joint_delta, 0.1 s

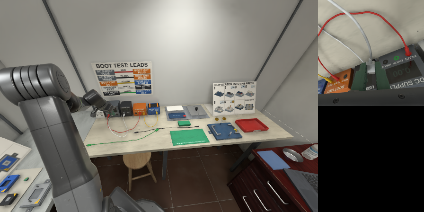R joints 31 42 80 -25 44 61, 517 -415 127, 9 -39 -92, 97 24 -1, 15. Torso joints 460. Base. Camera -122 -76 666, 42 -68 -60, -85 -53 0

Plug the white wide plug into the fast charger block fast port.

R462530475502486479485 B500500500
